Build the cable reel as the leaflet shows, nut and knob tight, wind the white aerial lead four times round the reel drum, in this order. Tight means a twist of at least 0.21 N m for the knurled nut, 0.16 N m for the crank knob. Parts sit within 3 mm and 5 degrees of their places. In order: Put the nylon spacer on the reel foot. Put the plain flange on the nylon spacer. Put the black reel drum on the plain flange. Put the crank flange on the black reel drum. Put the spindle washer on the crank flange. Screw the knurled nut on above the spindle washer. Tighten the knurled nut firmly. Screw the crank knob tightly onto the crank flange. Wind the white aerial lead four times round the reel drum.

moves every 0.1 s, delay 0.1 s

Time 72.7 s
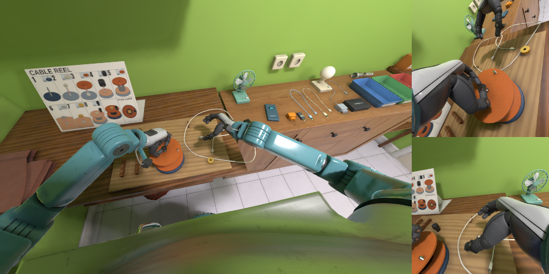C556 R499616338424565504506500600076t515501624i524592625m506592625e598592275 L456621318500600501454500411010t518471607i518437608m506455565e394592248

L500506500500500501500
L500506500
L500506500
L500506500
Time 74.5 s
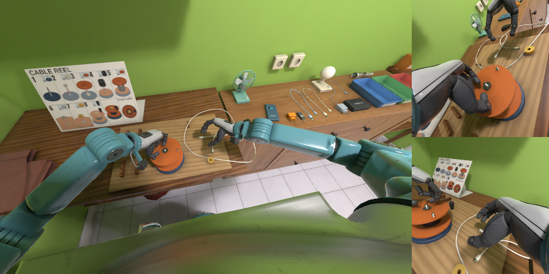C556 R500622331442581487458484589050t515514624i524578625m506579626e604579285 L452622317508600502462505407017t517476607i517431608m506456567e390591242

R501509489510477489500t500501500i500499500m500499500 L465492491502481482500
R501509489509477489500t500504500i500497500m500497500 L466492491502481482500
R500509488509477489500t500498500i500501500m500501500 L466492491503481481500m500500501
R500509487510477490500t500499500i500501500m500501500e491481518 L466492491503481482500
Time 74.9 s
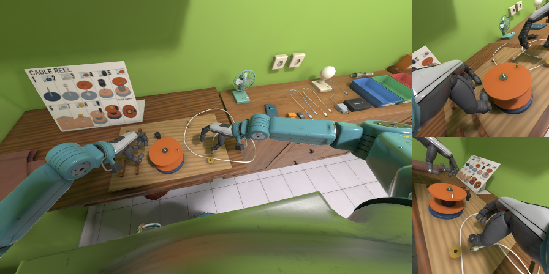C556 R502626326461591484428481567042t515519624i524575625m506576625e604569294 L438618314532594510492514401018t517476606i517430608m506456573e381587224

R500509487510477490500m500501500 L466493491502482482500m500500501
R501510487510477489500 L467493491502482482500
R501510487510477489500 L467494491502481482500
R500510487510477489500 L467493491502481482500
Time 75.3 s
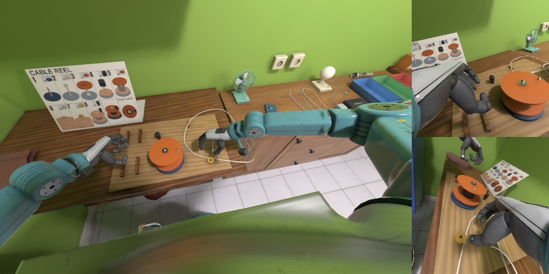C556 R503631321481597488408486537044t515518624i524576625m506576625e600563301 L425614311552582525523515404018t517476606i517430608m506456574e377580208

R500509487509478490500 L467494491502481482500
R500508490508483492500 L468497490502481482500
R500505493506488494500 L469499490502482483500
R501503496503493497500 L475501492502485486500
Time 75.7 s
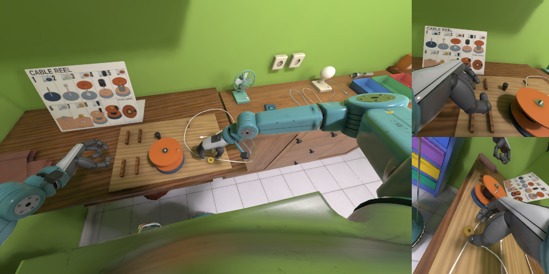C556 R503635316497600498400497507044t515518624i524576625m506576625e594561305 L411611308562565543551507415018t517476606i517430608m506456574e381579194

L482503495502489490500
L491502498501494495500
hold
hold
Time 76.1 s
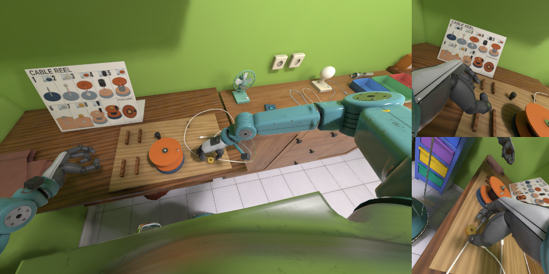C556 R504636315500600500400500500044t515518624i524576625m506576625e593561306 L403611306564554555565500424018t517476606i517430608m506456574e386581188

L500501500
hold
hold
hold
R499506499500500499500
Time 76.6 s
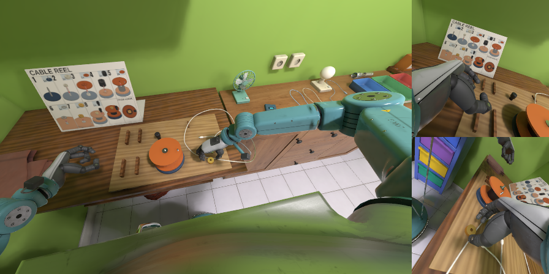C556 R504636315500600500400500500044t515518624i524576625m506576625e593561306 L403611306563554555565500424018t517476606i517430608m506456574e386581188

R499513499
R500516499
R500514500
R500508500
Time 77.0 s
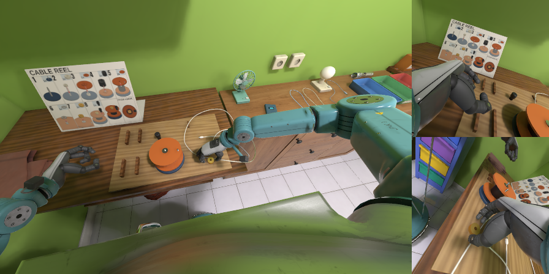C556 R504641315501600500400501500044t515518624i524576625m506576625e592563306 L403611306563554555565500424018t517476606i517430608m506456574e386581188

hold
R500500500
hold
Rt500502500i500498500m500497500
Rt500505500i500495500m500495500
Rm500495500
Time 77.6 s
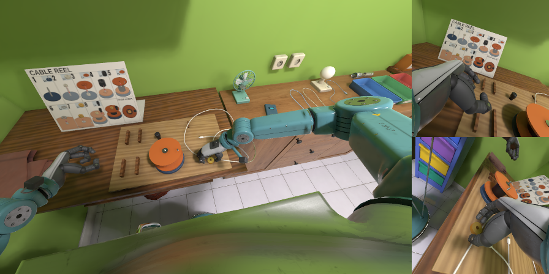C556 R503642315500600500400500500042t515519624i524575625m506575625e592564305 L403611306563554555565500424018t517476606i517430608m506456574e386581188

Rt500504500i500496500m500495500
Rt500503500i500496500m500495500
Rt500503500i500496500m500495500
Rt500503500i500496500m500495500
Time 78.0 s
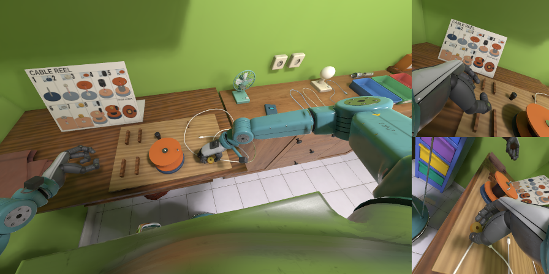C556 R503642315500600500400500500031t516523624i524569625m506568625e591564305 L403611306563554555565500424018t517476606i517430608m506456574e386581188

Rt500504500i500496500m500495500
Rt500499500i500496500m500495500
Ri500496500m500499500
Ri500495500
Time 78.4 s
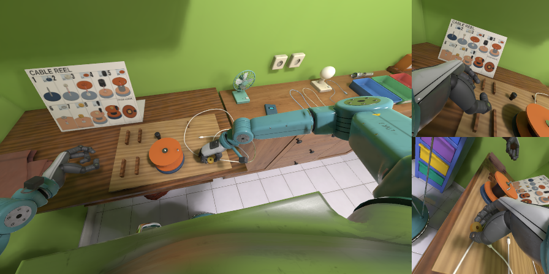C556 R503642315500600500400500500025t516524624i524565625m506564626e592564305 L403611306563554555565500424018t517476606i517430608m506456574e386581188

Ri500495500m500501500
Rt500505499i500499499m500497499
Rt500511498i499498499m500495498
Rt501516497i499496498m500493497
Rt501513497m500494498
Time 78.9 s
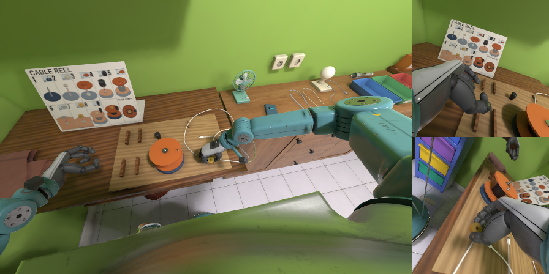C556 R503642315500600500400500500024t515524624i524563625m506563625e591564305 L403611306563554555565500424018t517476606i517430608m506456574e386581188

R500498500t501509498m500495498
R499490500
R496480501e500488505
R485472501500498500500
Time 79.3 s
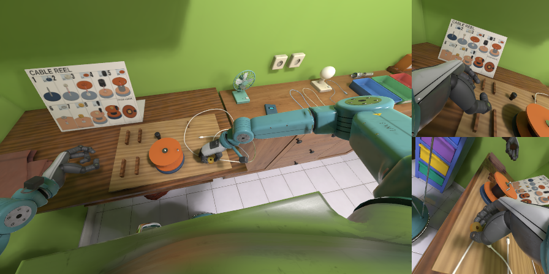C556 R503640315501600500400501500023t515525624i524563625m507562625e592563305 L403611306563554555565500424018t517476606i517430608m506456574e386581188

R474467501500496500500t501510498
R466463501499495500500t501511497m499494498
R463462501499495500500t501513497i499494498
R461462501500494500500
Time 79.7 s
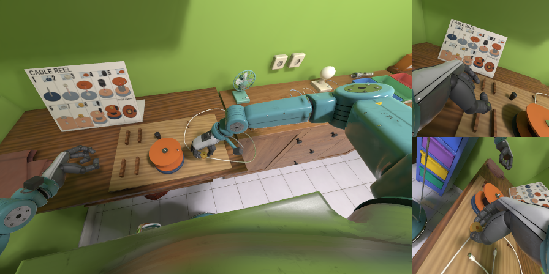C556 R494627315500600500400500496022t515525624i524563625m507562625e586557311 L403611306563554555565500424018t517476606i517430608m506456574e386581188

R459465501500494500500
R454476502500494500500
R450489502500495500500e450495509
R450499502501495500500
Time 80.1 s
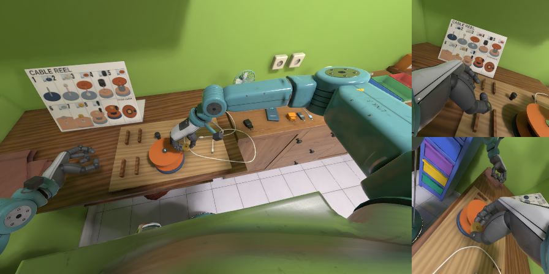C556 R476613316501600500401501487022t515526624i524563625m506562625e570552317 L403611306563554555565500424018t517476606i517430608m506456574e386581188

R455504502501496500500
R469506501500497501500
R483506500500498501500
R494504500
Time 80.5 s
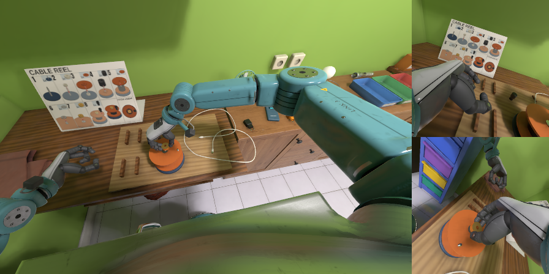C556 R458614317501600500402501481022t515526624i524563625m506562625e551553317 L403611306563554555566500424018t517476606i517430608m506456574e386581188

hold
hold
hold
hold
hold
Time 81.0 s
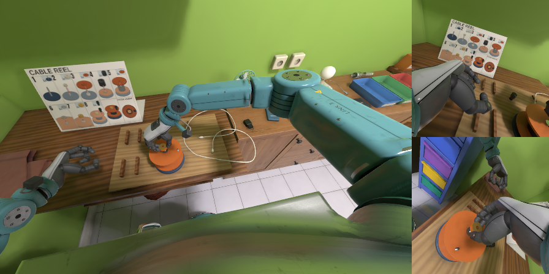C556 R456615317501600500402501480022t515526624i524563625m506562625e549554317 L403611306563554555565500424018t517476606i517430608m506456574e386581188

hold
R500501501501500500500
R500502501502500499500
R500503500
R500504500
R501504500
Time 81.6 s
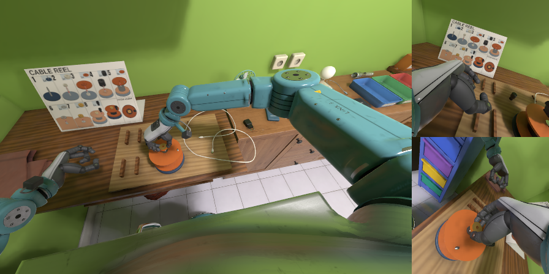C556 R456615317501600502402502480022t515526624i524563625m506562625e549554317 L403611306563554555565500424018t517476606i517430608m506456574e386581188

R500504500
R500504500
R500504500
R500503501
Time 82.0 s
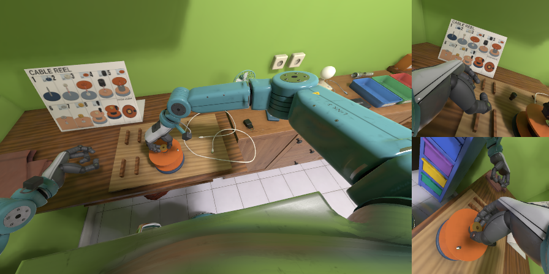C556 R457617317502600502402502480022t515526624i524563625m506562625e549555317 L403611306563554555565500424018t517476606i517430608m506456574e386581188

R500502500
hold
hold
R500500500500512500500
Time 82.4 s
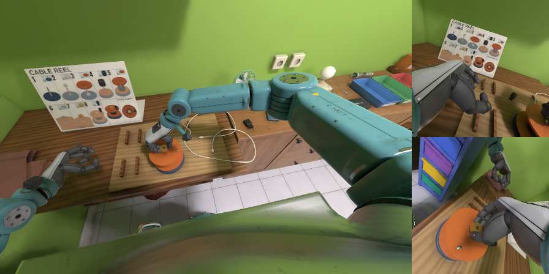C556 R456618317501600502402502480022t515526624i524563625m506562625e549556317 L403611306563554555565500424018t517476606i517430608m506456574e386581188

R500500500500525499500
R501501500500535499500e505507498
R501501501500541500500
R500500501500545500500
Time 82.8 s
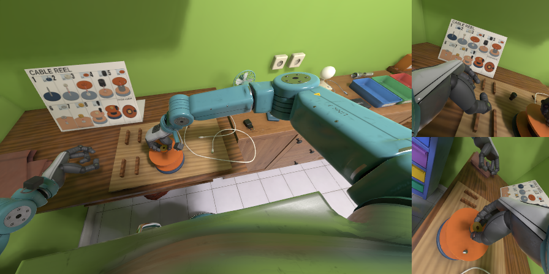C556 R457619317503600501402503518022t514526624i524563625m506562625e550556317 L403611306563554555565500424018t517476606i517430608m506456574e386581188

R500500501501544500500
R500500501501539500500
R500500501501531500500
R500500500500518500500
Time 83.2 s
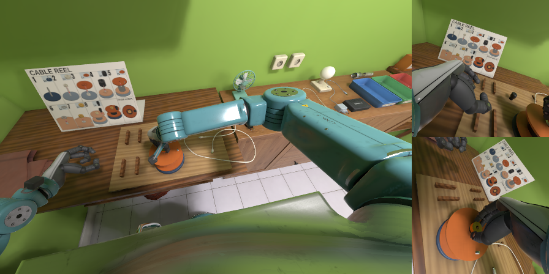C556 R457619318503600500429502570022t514526624i524563625m506562625e546563314 L403611306563554555565500424018t517476606i517430608m506456574e386581188

R500500500500507500500t503513497i499493498m500493497
hold
hold
Rt502510498i499495499m500495498
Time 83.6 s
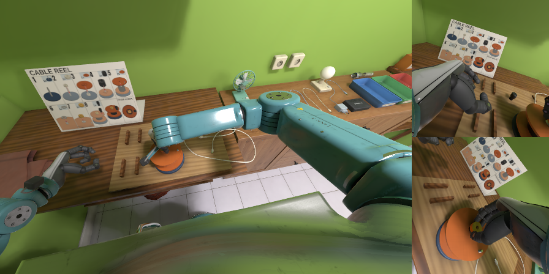C556 R457619318502600499437502577022t515526624i524563625m506562625e544565313 L403611306563554555565500424018t517476606i517430608m506456574e386581188

R500500500500499500500t501503500i499498500m500498500
Rt500499500i500501500m500501500
R499499500500498500500t500499500i500501500m500501500
R491498499502498503500t500499500i500502500m500502500
R483496500504497506500t500498500i500503500m500503500
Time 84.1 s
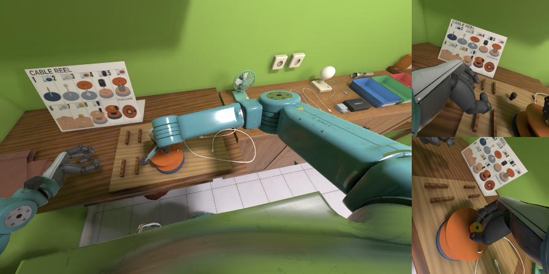C556 R457618318502600500435502576025t515524624i524564625m506563625e544565313 L403611306563554555565500424018t517476606i517430608m506456574e386581188

R480497504504496505500t501498500i500504500m500504500
R482498509502495502500t502501499
R489499515501495500500t501504499
R496500518500495500500t499506499e501492504
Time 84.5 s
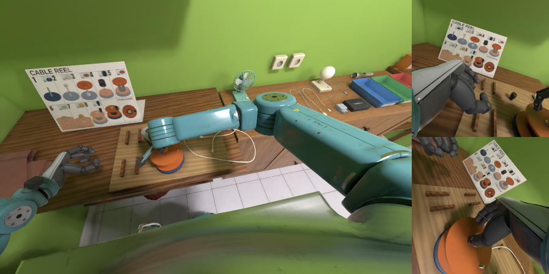C556 R449618319497600504431495572038t516515625i524568625m506567625e541566312 L403611306563554555565500424018t517476606i517430608m506456574e386581188

R505500518500495500500t497507499
R512500516501494500500t493506499
R518500510501494500500t490502499
R519501500500494500500t491497500
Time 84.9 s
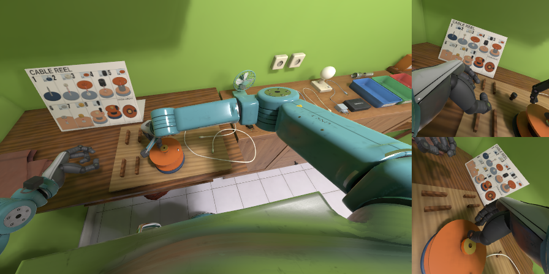C556 R450617325496600504426495567027t520526623i524568625m506567625e543563314 L403611306563554555565500424018t517476606i517430608m506456574e386581188

R516502491500494499500t493493501
R511502485500494499500t496491501i500501500m500501500
R502501483500494500500t500493501
R495501482499495500500t503494501
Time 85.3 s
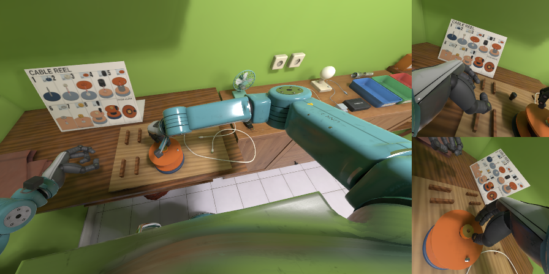C556 R456617323496600504421495561029t509524623i524568625m506568625e550563315 L403611306563554555565500424018t517476606i517430608m506456574e386581188

R488500486499495500500t504497501
R483500491500494500500t506500501
R482500500500494500500t507503501
R483500507500495500500t506506500
